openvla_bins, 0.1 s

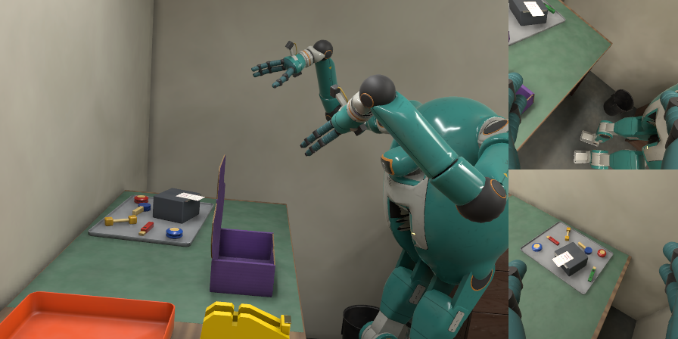R 40 -314 1739, -86 46 -23, -44 -45 78, 126, tips 0 -75 146, 12 74 147, -12 74 147. L 190 -81 1246, -26 32 91, 84 -39 37, 126, tips 0 75 145, 12 -74 147, -12 -74 147. Base. Camera 548, 8 -97 -22

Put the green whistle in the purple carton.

128 128 128 128 128 128 255 128 128 128 128 128 128 128 128 128 128 128 128 128 128 128 255 128 128 128 128 128 128 128 128 128 136 120 137
